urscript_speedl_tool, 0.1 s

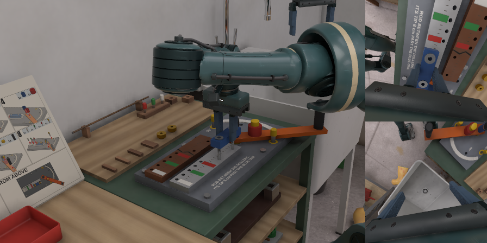R 375 317 1302, 0 100 0, -97 0 -26, 110. L 89 507 994, 1 100 1, -79 0 61, 30. Base. Camera 581, -2 42 91, 100 5 0

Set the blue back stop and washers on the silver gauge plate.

speedl(in_tool([0.000, 0.000, 0.000, 0.00, 0.00, 0.00]), a=5) # right
rq_move(0) # right
speedl(in_tool([0.001, -0.003, 0.024, 0.00, 0.00, 0.00]), a=5) # left
rq_move(253) # left
set_base([0.000, 0.000, 0.00])
